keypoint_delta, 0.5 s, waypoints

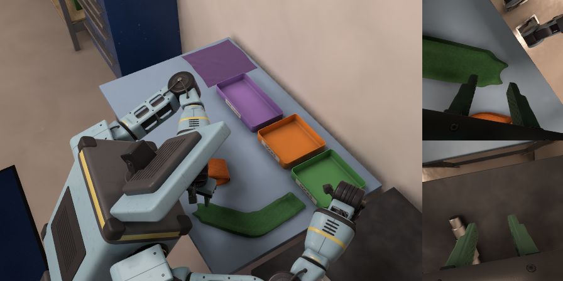R 342 1193 638, 1 100 0, 84 -1 54, 45. L -77 1251 804, 0 100 0, -93 0 37, 44. Base. Camera 2167, -2 76 65, 100 3 0

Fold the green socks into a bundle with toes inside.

R500500500500500500500500500 L487583520523506489523492491 B500500500
